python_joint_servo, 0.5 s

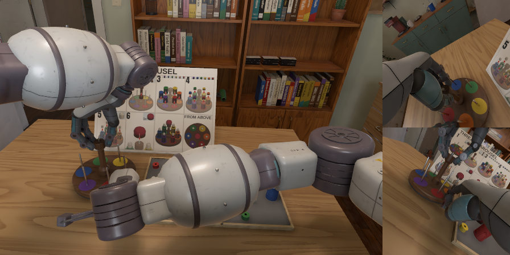R joints 118 -4 -95 100 29 -99 102, 671 313 9, 29 2 -96, 96 -1 29, 0, tips 44 96 117, 40 136 150, 8 50 80. L joints 151 46 -118 93 79 -105 131, 796 388 132, 0 0 -100, 2 -100 0, 21, tips 22 -37 153, 34 -77 155, 9 -79 154. Torso joints 280. Camera 181 204 530, 86 -10 -50, -10 -99 3
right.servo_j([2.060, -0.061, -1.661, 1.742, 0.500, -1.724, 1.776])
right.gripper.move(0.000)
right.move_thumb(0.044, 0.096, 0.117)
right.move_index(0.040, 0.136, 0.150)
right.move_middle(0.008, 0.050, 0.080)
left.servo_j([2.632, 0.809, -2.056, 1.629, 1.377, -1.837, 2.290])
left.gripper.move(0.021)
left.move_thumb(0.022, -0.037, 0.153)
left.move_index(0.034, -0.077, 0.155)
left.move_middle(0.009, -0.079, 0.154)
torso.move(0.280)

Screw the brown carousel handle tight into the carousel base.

right.servo_j([2.057, -0.062, -1.653, 1.730, 0.525, -1.720, 1.761])
right.move_index(0.040, 0.130, 0.152)
right.move_middle(0.008, 0.049, 0.080)
left.servo_j([2.625, 1.098, -1.963, 1.869, 1.122, -1.304, 1.325])
left.gripper.move(0.005)
left.move_thumb(0.022, -0.053, 0.148)
left.move_index(0.033, -0.071, 0.153)
left.move_middle(0.009, -0.070, 0.152)
torso.move(0.279)
